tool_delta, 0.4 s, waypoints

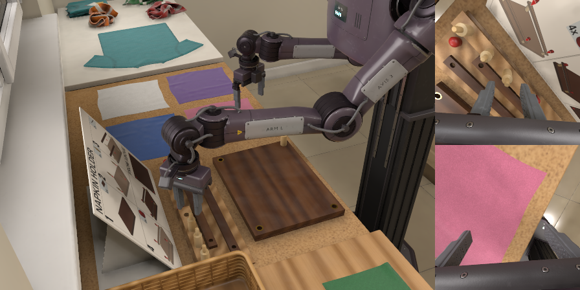R 75 752 1331, 0 100 0, 72 0 69, 110. L -105 713 749, 0 100 0, -90 0 45, 38. Base. Camera 814, -3 58 81, 100 5 0

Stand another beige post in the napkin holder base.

R500500500 L501499542500500500500 B500500500
